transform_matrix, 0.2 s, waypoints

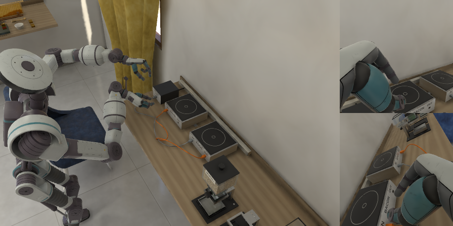R 726 192 180, 88 11 -47, 8 -99 -9, 15, tips 21 33 153, 23 83 154, 8 54 93. L 736 306 307, 29 -63 -73, -91 7 -42, 15, tips 22 -33 153, 23 -83 155, 9 -55 92. Base. Camera 328 -1290 1561, 24 67 -70, 94 -34 0
right matrix: 0.477 0.077 0.875 0.726 -0.043 -0.993 0.112 0.192 0.878 -0.091 -0.471 0.180; gripper: 0.015; thumb: 0.021 0.033 0.153; index: 0.023 0.083 0.154; middle: 0.008 0.054 0.093
left matrix: -0.309 -0.907 0.286 0.736 -0.777 0.067 -0.626 0.306 0.549 -0.416 -0.725 0.307; gripper: 0.015; thumb: 0.022 -0.033 0.153; index: 0.023 -0.083 0.155; middle: 0.009 -0.055 0.092
base: 0.000 0.000 0.000

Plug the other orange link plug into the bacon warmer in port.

done
